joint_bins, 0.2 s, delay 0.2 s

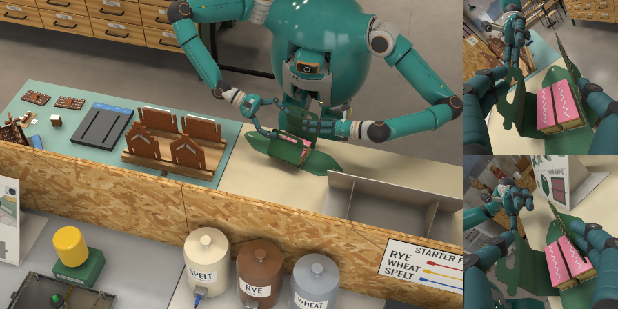R joints 111 65 -121 117 -126 -30 -24, 413 0 1012, 6 97 -25, 78 -20 -60, 76, tips 0 -43 145, 12 45 147, -12 54 147. L joints 28 65 -22 119 133 -48 -16, 369 103 1001, 2 -98 -22, -81 11 -57, 87, tips 0 54 144, 12 -50 147, -12 -50 147. Torso joints 466. Base. Camera 1727 476 2454, -58 -30 -76, -42 91 -3

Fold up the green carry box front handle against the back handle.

122 130 133 131 138 129 127 147 128 128 128 128 128 128 128 128 128 135 124 128 124 124 119 116 165 128 127 129 128 128 128 128 128 128 128 128 128 128
